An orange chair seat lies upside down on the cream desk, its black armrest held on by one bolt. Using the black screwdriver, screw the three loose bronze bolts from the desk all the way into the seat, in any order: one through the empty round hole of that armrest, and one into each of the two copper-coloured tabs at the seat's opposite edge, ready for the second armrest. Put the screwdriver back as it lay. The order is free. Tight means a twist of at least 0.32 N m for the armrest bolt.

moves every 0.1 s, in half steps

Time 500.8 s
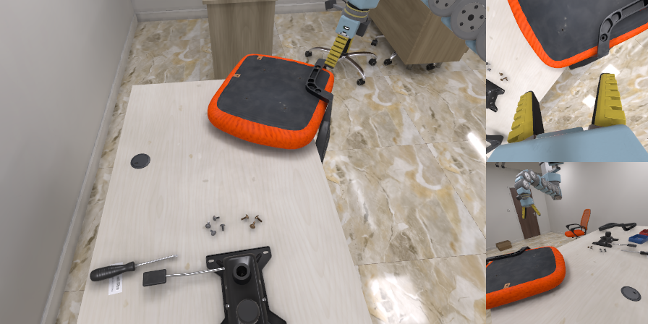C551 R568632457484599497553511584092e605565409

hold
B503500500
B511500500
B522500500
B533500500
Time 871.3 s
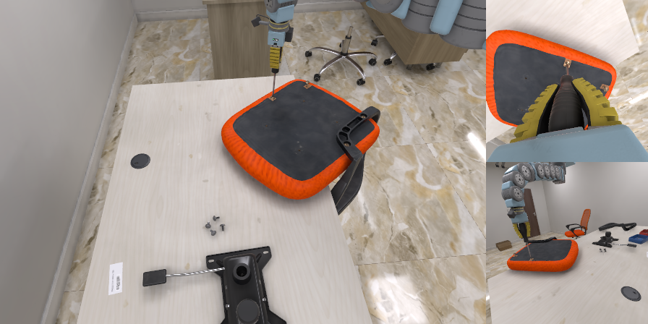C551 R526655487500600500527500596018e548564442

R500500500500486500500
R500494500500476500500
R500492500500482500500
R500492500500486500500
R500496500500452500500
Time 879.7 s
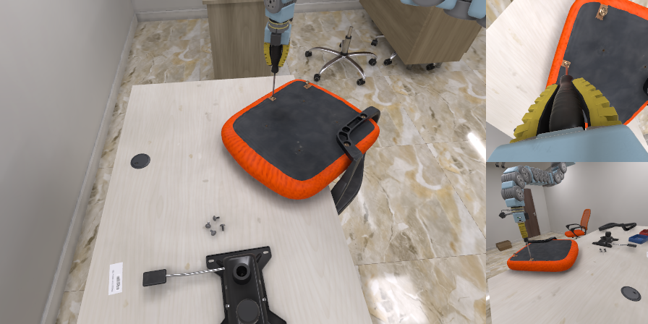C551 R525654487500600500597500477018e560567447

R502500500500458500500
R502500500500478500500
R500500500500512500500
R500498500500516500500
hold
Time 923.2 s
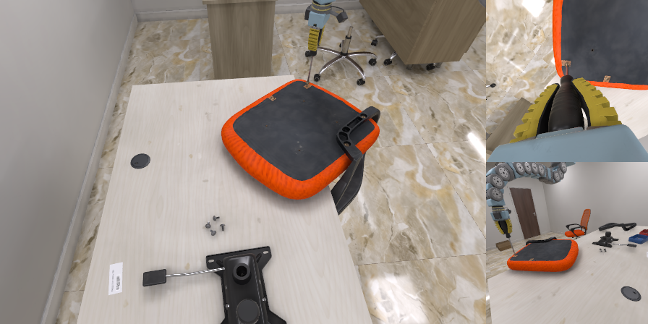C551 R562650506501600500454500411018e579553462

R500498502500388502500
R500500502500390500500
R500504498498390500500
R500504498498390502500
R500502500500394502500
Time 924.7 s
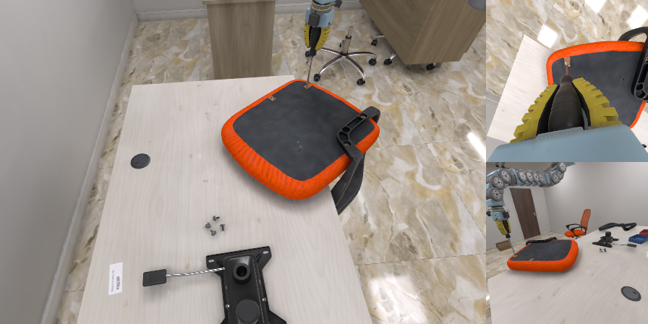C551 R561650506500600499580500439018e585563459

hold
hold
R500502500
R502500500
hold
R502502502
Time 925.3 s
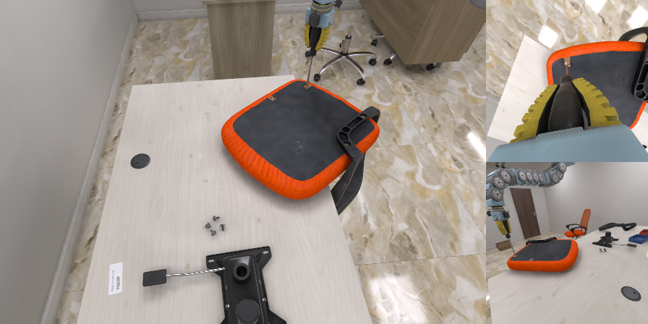C551 R561650506500600500580500440018e586562459

hold
R500504502
hold
hold
hold
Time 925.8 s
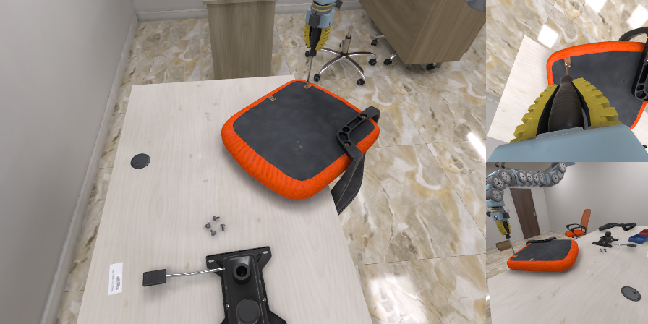C551 R562651506500600500580500439018e585564459

hold
R500500500
R500502500500508500500
R500502500500546500500
R502502500500586500500
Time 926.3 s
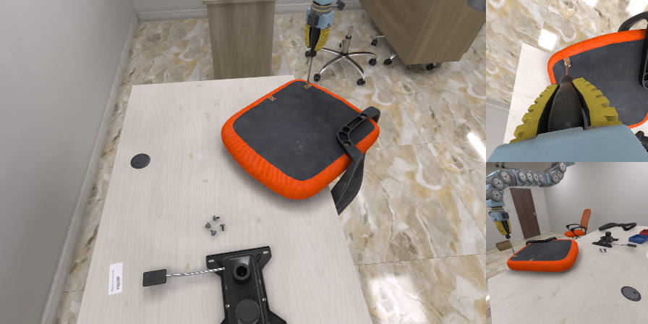C551 R562651506500600500562500422018e585564459

R502502498502604500500e493470509
R502502498502608500500
R502502500500610500500
R502502500500614500500
R502502498500614500500
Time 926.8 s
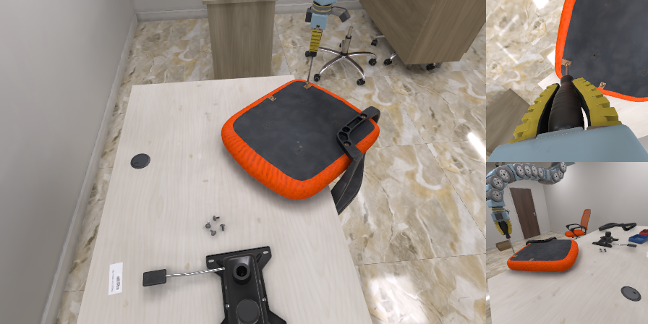C551 R562651506500600500462500408018e582556462

R500502496500614500500
R500502496500614498500
R500502496500614498500
R502502496500614500500
R500502496498614500500
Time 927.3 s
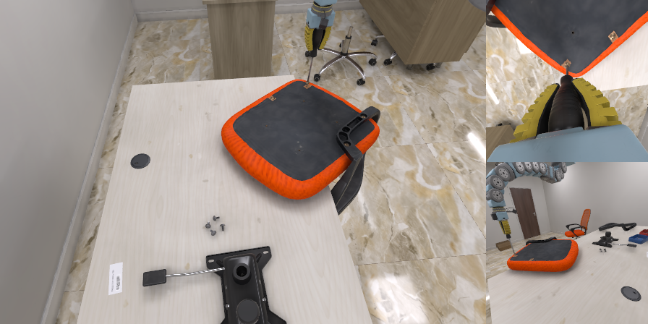C551 R562651506500600501402500481018e577552461

R500502498498614500500
R500502496500614500500
R498502496498614500500
R498502498498610500500
R500502498498586500500
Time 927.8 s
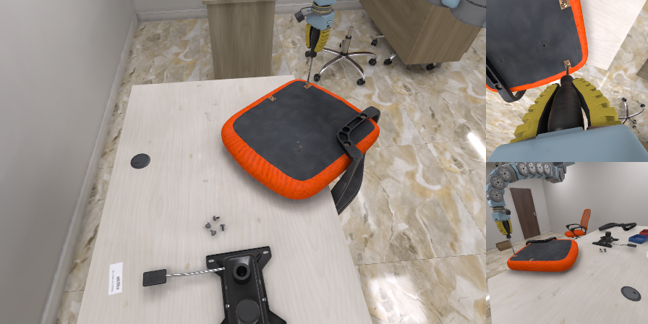C551 R562651505500600501438499578018e573556457

R500504498500556500500
R500502500500540498500
R500502500498536498500
R500502500498536500500
R500502498500536500500
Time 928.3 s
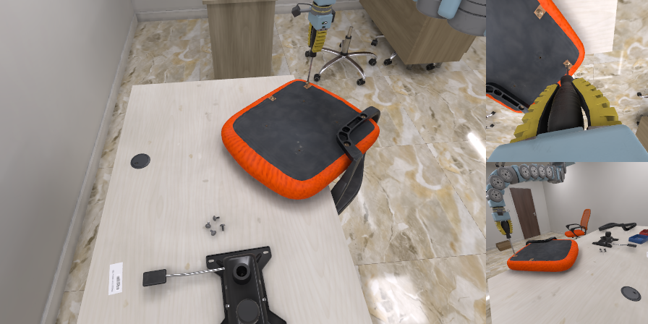C551 R562651505500600500481500598018e572560455

R500504498500550498500
R500504500498578500500
R502504500500596502500
R500504500500602500500
R498504500500594498500
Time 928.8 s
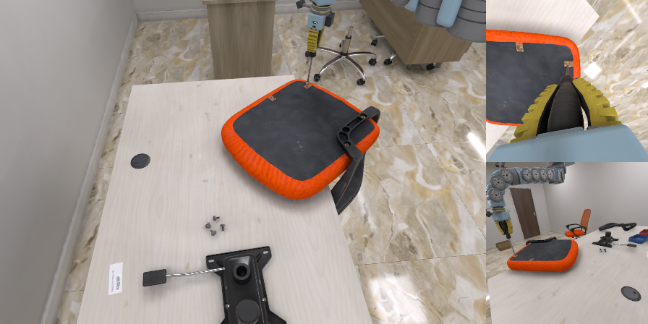C551 R561651506500600501549500587018e572564453

R502504500500556500500
hold
R502502498500502500500
hold
R500502500498498498500
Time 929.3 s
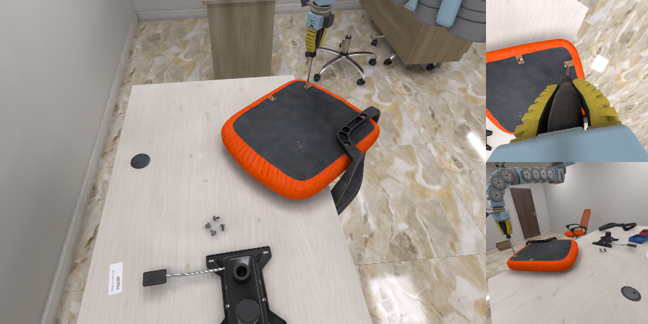C551 R561651506500600501569500572018e572563453

R500498500498486498500
R504494498500476500500
R502492498500482500500
R500492500498484498500
R500494502498450498500
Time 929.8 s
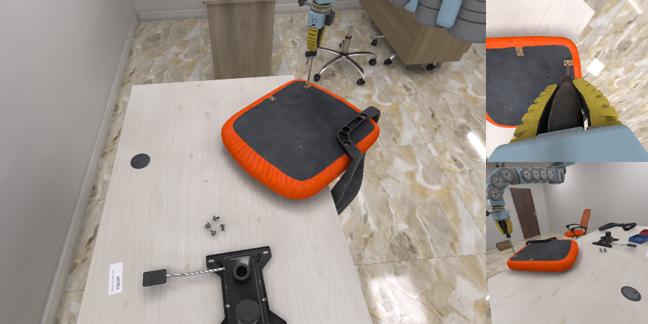C551 R562650505500600500558500581018e572563453

R500498502500412500500e499494506
R500500500500398500500
R500498500500396500500
R500498502500394500500
R500498504500394500500
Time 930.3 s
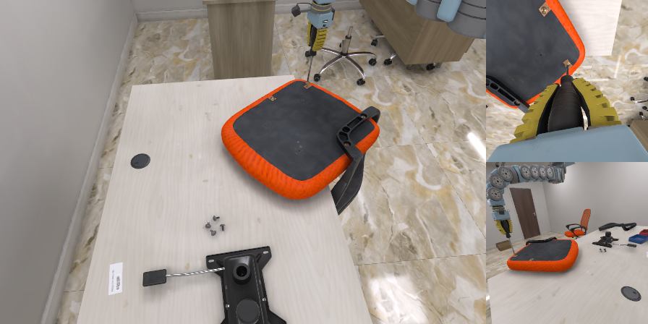C551 R562650506500600500459500591018e572561454

R500500502500392500500
R498500500498390500500
R500498500498390500500
R500498502500390500500
R498496502500390502500
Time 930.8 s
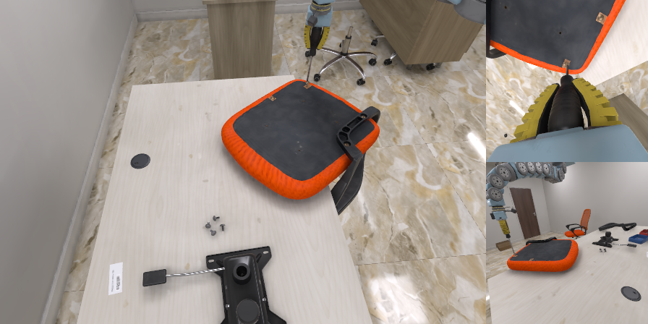C551 R561650506501600501400500508018e573555458

R502498500498390500500
R502500500498390500500
R500498502500390502500
R500498504500388502500
R500498502500388500500
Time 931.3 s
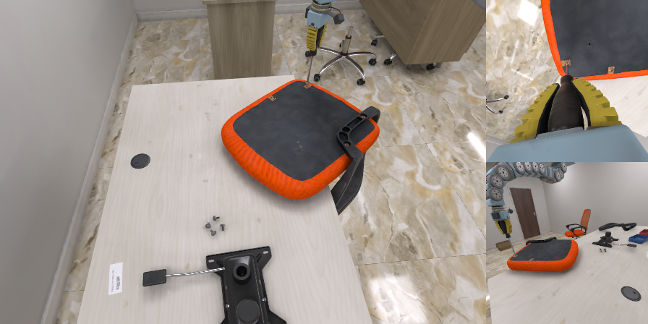C551 R562650506501600500445500416018e578553462

R498500500500390500500
R498498502500390500500
R500500502498390502500
R502504498498390500500
R502504498500392500500
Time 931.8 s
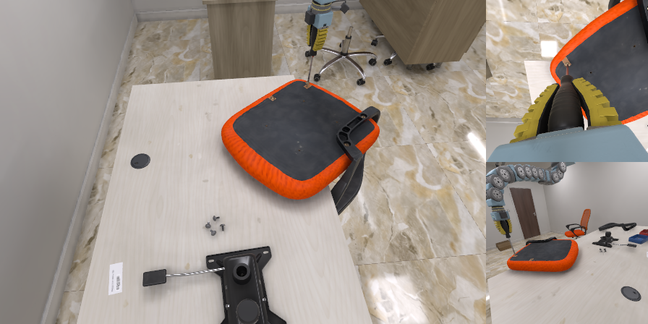C551 R561650506501600500547500412018e582557461

R500500500500394502500
R500500500498426502500
hold
R500502500500494500500
hold
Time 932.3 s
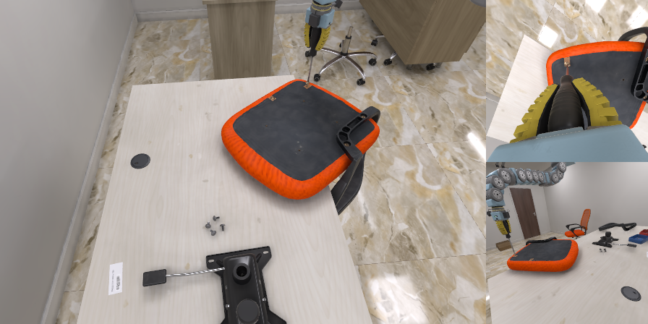C551 R561650506500600500580500440018e585562460

hold
R496500500
R496500502
R498502502
hold
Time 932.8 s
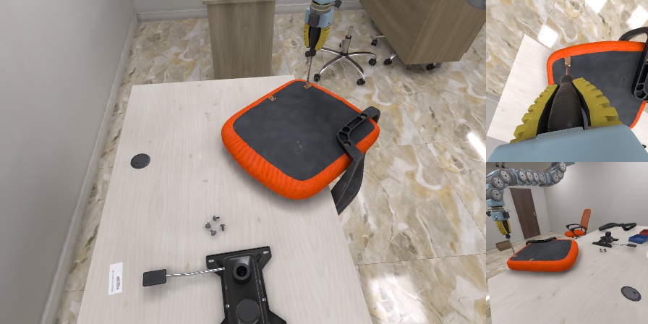C551 R561650506500600500580500440018e585563459

R500502500
hold
hold
R502502500
R504500500
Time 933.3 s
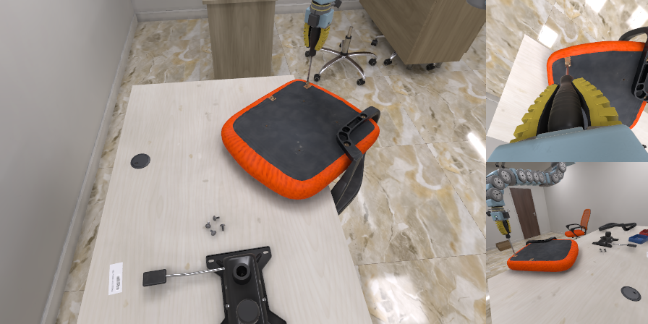C551 R561650506500600500580500440018e585563459

hold
hold
R500502500
hold
hold
R498502498
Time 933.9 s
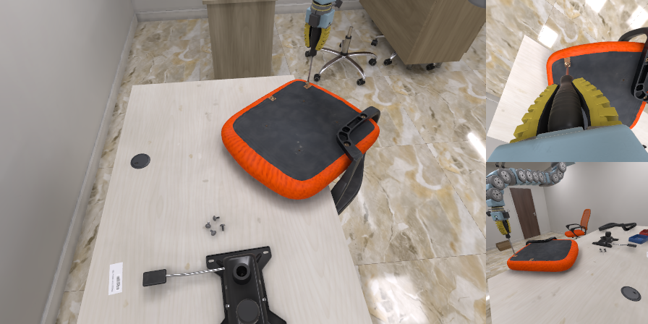C551 R562650506500600500580500440018e585562460

R496500498
hold
R496502500
hold
hold
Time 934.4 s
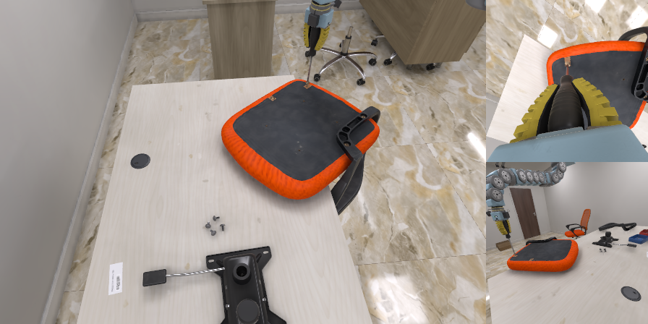C551 R561650506500600500580500440018e584563459

hold
R504502500
R504500500
R506500499
hold
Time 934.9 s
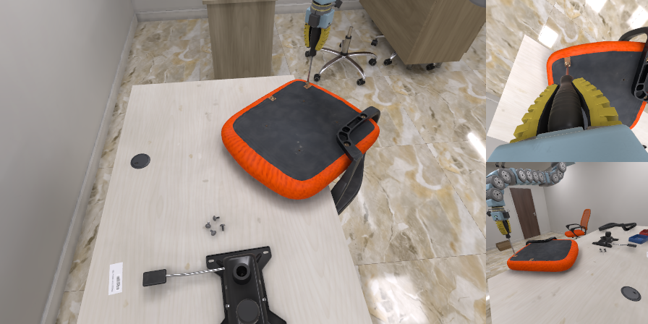C551 R561650506500600500580500440018e585562460

R500502500
hold
hold
R498502500
R496500500
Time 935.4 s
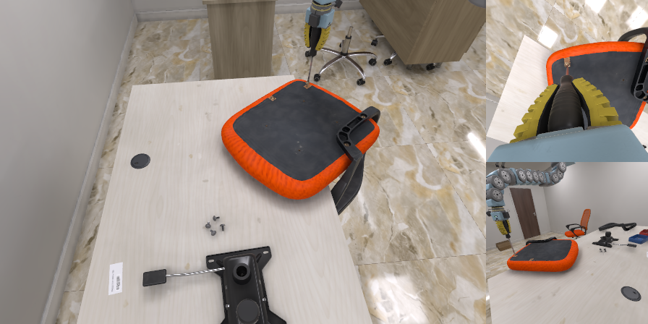C551 R562650506500600500580500440018e585562460

hold
R498502500
hold
R498500500500502502500
R498498500500514500500
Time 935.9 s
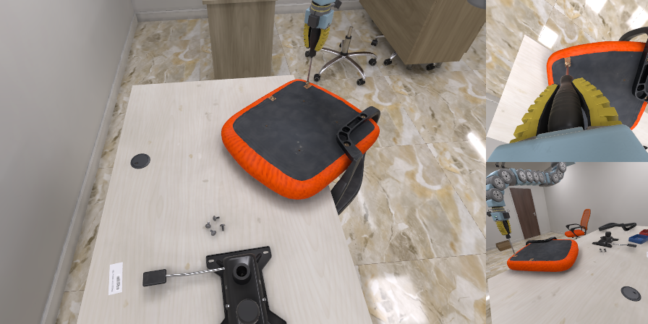C551 R561651506500600500579500439018e584562459

R498498500498520502500
R498500500500490502500
R498500500500460502500
R498500500500480500500
R498500500500512500500
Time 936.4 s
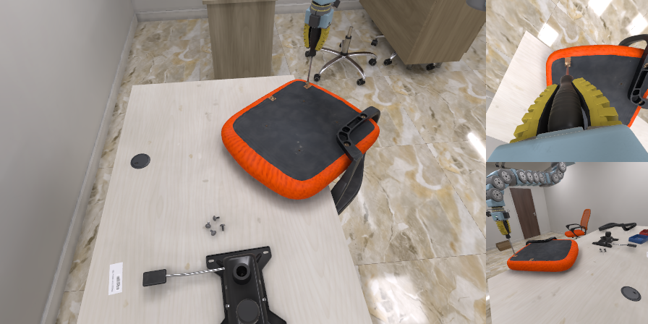C551 R561651506500600500584500445018e584563459

R498500500500516502500
R500498500
hold
hold
R498502500
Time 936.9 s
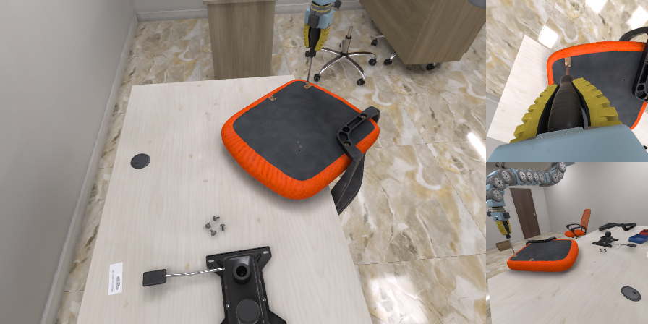C551 R561651506500600500580500440018e585563459

R498504500500508500500
R500504500500546500500
R502502502500586502500
R502502500500606502500
R502502500500608502500
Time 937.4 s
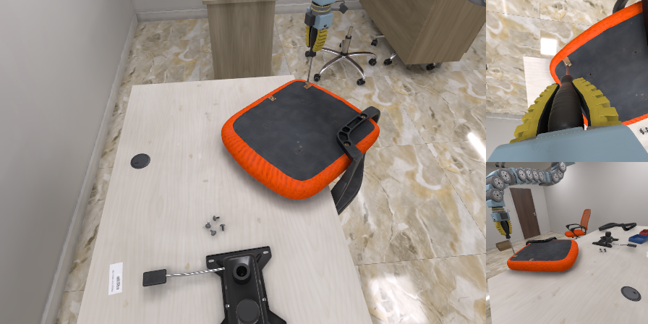C551 R561651506500600500535500406018e584561460

R502502500500610502500
R502502498500614500500
R502502498500614500500
R504502496498614500500
R504502496498614500500
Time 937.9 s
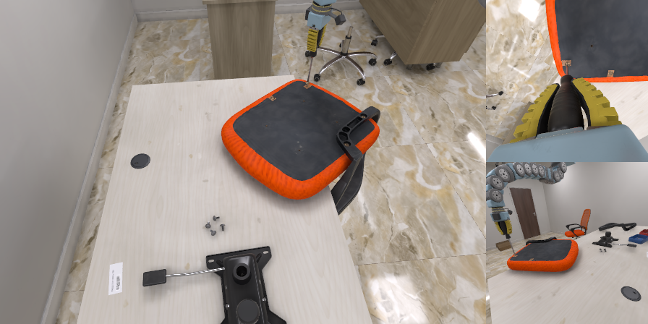C551 R562651507500600500434500425018e579555462

R501502494500614500500
R501502494498612500500
R500502496498612500500
R500502496498614500500
R500502496498614500500
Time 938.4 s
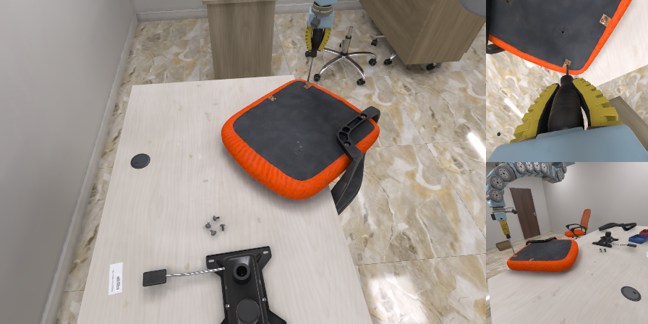C551 R562651506500600501403500524018e575554460

R500502496498614500500
R500502496498614500500
R500504498498612500500
R498502498498610500500
R498504498500608500500
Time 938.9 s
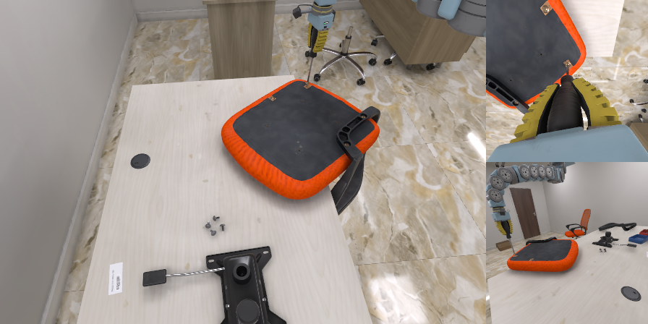C551 R562651505499600500466500594018e572561455

R498504498500604498500
R500504500498604500500
R502504500498604500500
R502504498500588500500
R502504498500546500500
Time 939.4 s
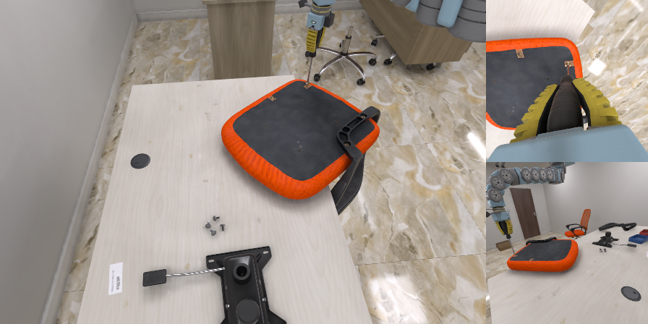C551 R561651505499600500565500576018e572563453

hold
hold
hold
R502498498498486498500
R502494498498476498500
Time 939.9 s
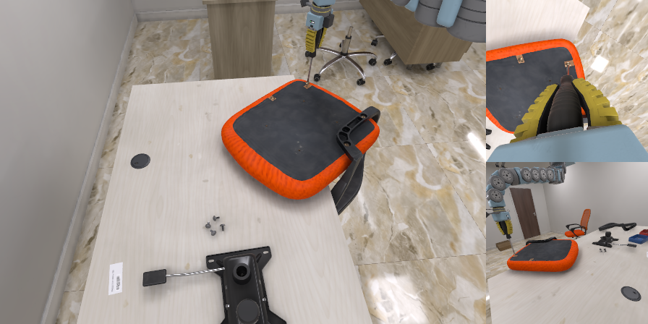C551 R561651505499600500569500573018e572564453

R502492498498482500500
R502492498498486500500
R500494500500454498500
R498496502500414498500
R500498502500398500500
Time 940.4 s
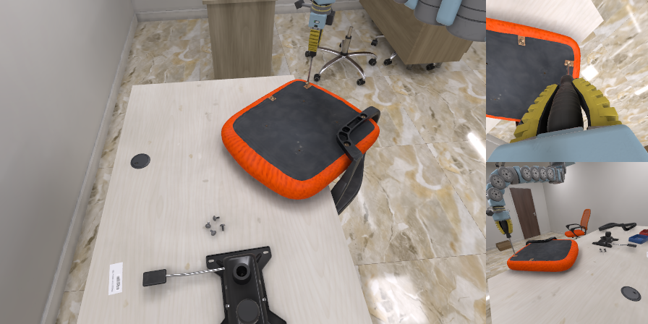C551 R561650505500600500539500592018e572562454

R500498502500396500500
R500500502500394500500
R500500502500390500500
R500500500500388500500
R498498500500390500500
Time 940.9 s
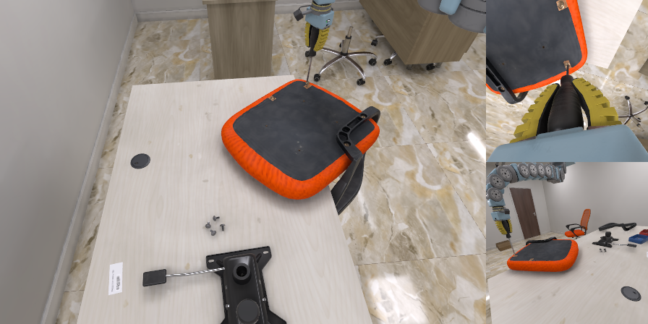C551 R561650506500600500433500574018e572558456

R498498502500390500500
R500498504498390500500
R502500500498390500500
R502500498498390502500
R500498500498390502500
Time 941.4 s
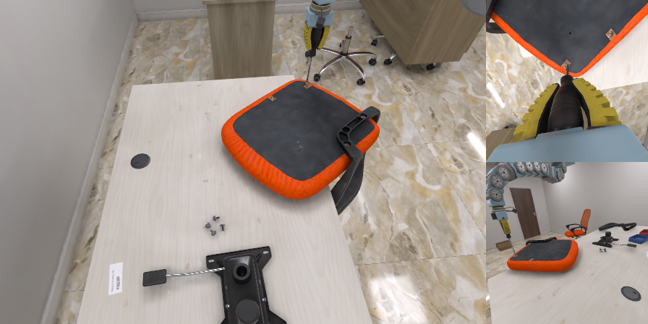C551 R561650506501600500401501487018e575553460

R499496506500390502500
R498498504500388502500
R498500502500390500500
R500500500500390500500
R500502498500390502500
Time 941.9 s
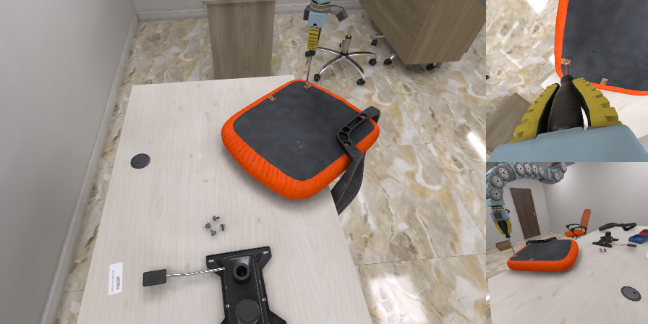C551 R561650506501600500474500403018e580555461

R502502500498390502500
R500502500498390500500
R500502500500390502500
R500502502500394502500
R500502502500428500500
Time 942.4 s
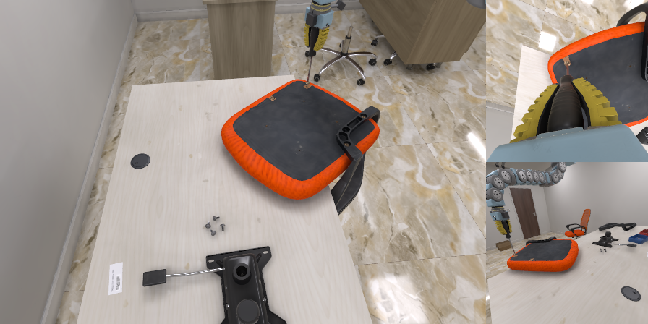C551 R561650506500600499571499430018e584563459

R498498500502470500500
R500500500
R502500500
hold
hold
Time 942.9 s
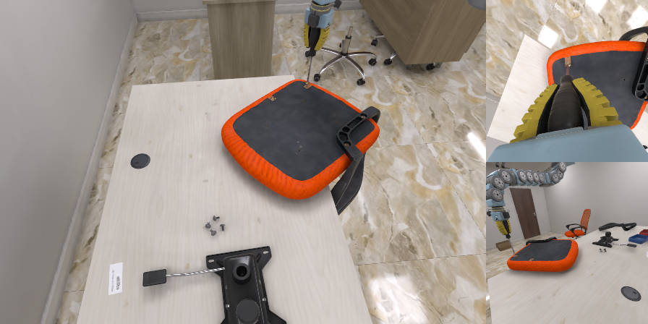C551 R561650506500600500580500440018e585563459

hold
R498500500
R498502500
hold
hold
hold
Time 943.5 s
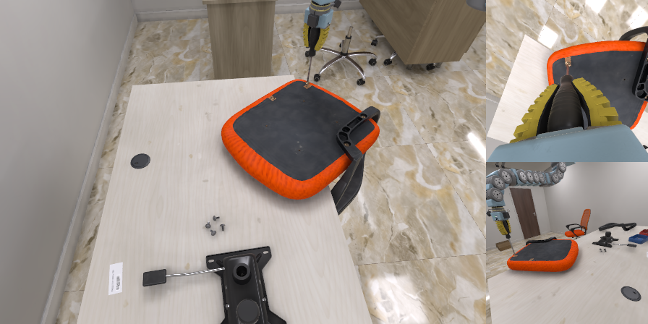C551 R561650506500600500580500440018e584563459

R502500498
hold
R504500500
hold
R502502500
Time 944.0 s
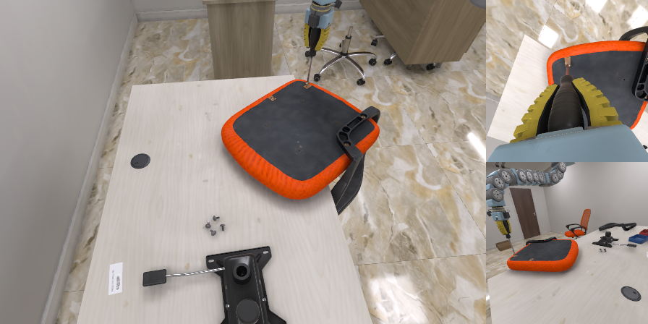C551 R561650506500600500580500440018e585563459

hold
hold
R500502502
R500500502
hold
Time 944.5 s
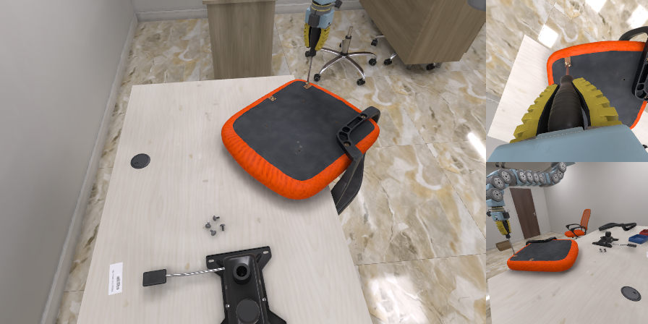C551 R561650506500600500580500439018e585563459

R500500502
R500502502
hold
hold
hold
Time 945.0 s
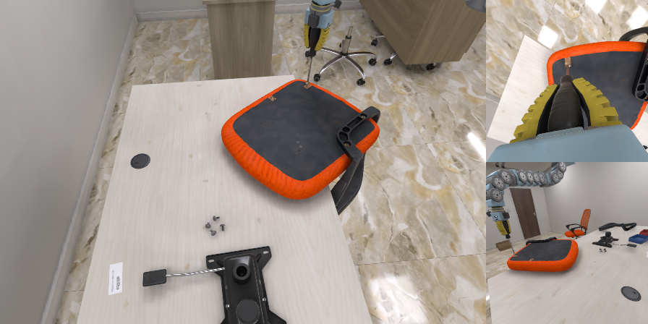C551 R561651507500600500580500439018e584564459

R500502500
R500506500500508500500
R500504500500546500500
R502502500500586500500
R502502502500604500500
